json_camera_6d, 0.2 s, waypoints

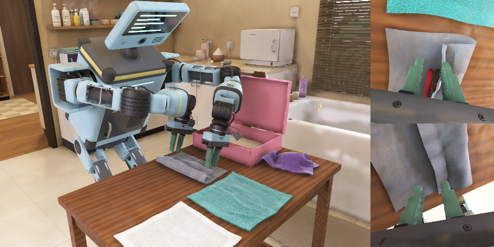R -44 110 1343, -22 97 10, -72 -9 -69, 27. L 99 155 1197, -20 97 11, -72 -7 -69, 27. Base. Camera 1287, -3 -95 -31
{"right": {"position": [-0.044, 0.110, 1.343], "rotation": [0.664, 0.218, -0.715, -0.716, -0.090, -0.692], "gripper": 0.027}, "left": {"position": [0.099, 0.155, 1.197], "rotation": [0.668, 0.216, -0.712, -0.717, -0.071, -0.694], "gripper": 0.027}, "base": [0.000, 0.000, 0.000]}

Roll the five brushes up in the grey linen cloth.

{"right": {"position": [-0.046, 0.084, 1.333], "rotation": [0.665, 0.222, -0.713, -0.739, 0.052, -0.672], "gripper": 0.027}, "left": {"position": [0.097, 0.128, 1.186], "rotation": [0.664, 0.224, -0.714, -0.741, 0.068, -0.668], "gripper": 0.027}, "base": [0.000, 0.000, 0.000]}
